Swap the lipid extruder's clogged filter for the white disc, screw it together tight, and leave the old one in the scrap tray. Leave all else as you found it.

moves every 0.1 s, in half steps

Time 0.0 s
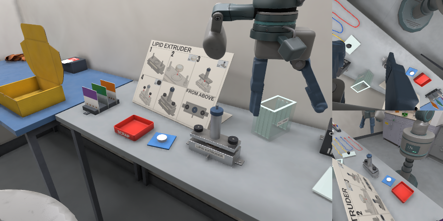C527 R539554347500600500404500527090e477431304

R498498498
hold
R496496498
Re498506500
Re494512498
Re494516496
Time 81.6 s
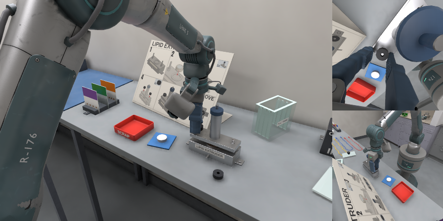C527 R514599400500600500466500406037e468494326

R486498516502626500500
R490498518500626500500
R496498518500626502500
R502498518502622502500
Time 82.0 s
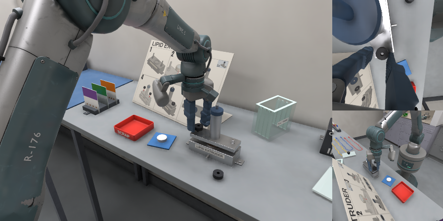C527 R513599403500600499406500465037e468496328

R506496514502602500500
R504496508502574500485
R500498502500518500500
R498498494500464500500
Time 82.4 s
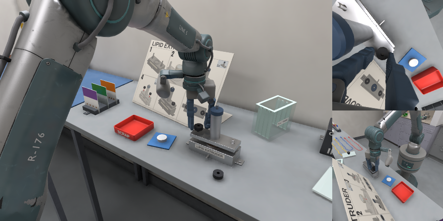C527 R514599405500600500400500500029e469497330

R496498486500416498500
R494496482500388498500
R498498478500374500500
R502496480498372500492
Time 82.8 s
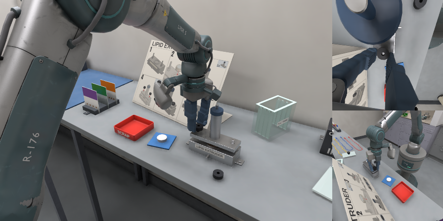C527 R513599402500600501427500432027e468495328

R508498482498374498500
R512498484498374498500
R516498488500374498500
R518496492500378498500
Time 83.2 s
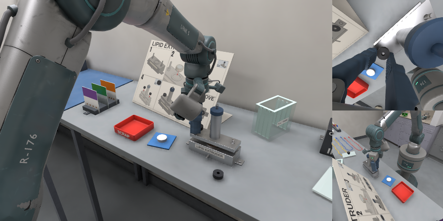C527 R515599399499600500505500400027e469495326

R518494496500398498500
R514492500500422496500
R510490502502456496500
hold
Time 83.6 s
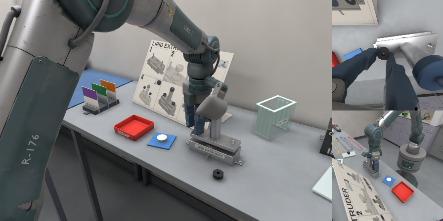C527 R517599398499600499550500413027e469495326

R504490504502498498500
hold
hold
R500494504502526498510
R496498504502556498509
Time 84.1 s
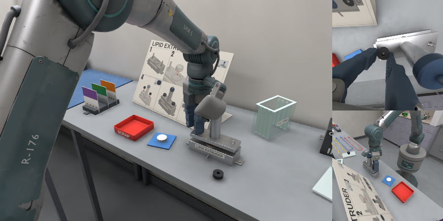C527 R516599398500600499541499409028e469495326

R492498504502590498500
R484498506502612498500
R480498508502624500500
R480498512502628500500
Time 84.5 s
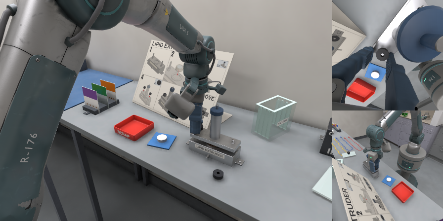C527 R514599400500600500467500406036e468494326

R486498516502628500500
R490496518500626500500
R496496518502624502500
R502498518502622500500
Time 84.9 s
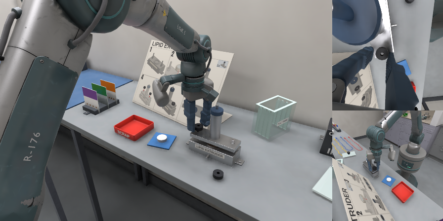C527 R513599403500600500406500465036e468496328

R506496514502604500500
R504498510500574500486
R502496500500518500500
R496498494500462500500
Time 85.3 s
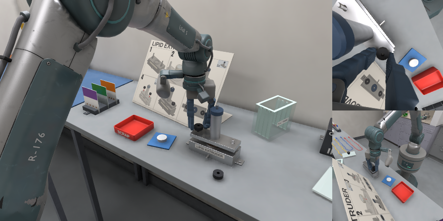C527 R514599405500600499400500501029e469497330

R494496488502414500500
R496496484500388500500
R500498482500378498500
R502498482500374498490
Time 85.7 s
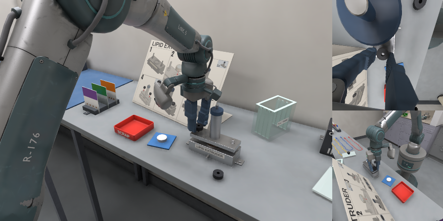C527 R513599402500600500427500432029e468495328

R506498482500374498500
R510498486498374498500
R514496488498374498500
R516496492500378498500
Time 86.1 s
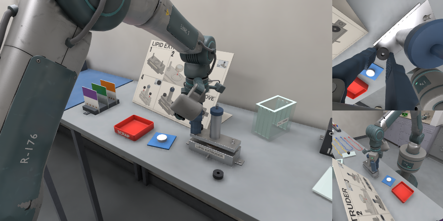C527 R515599399500600499505499400028e468495326

R514494496500398500500
R512492500500424498500
R508492502500456498500
hold
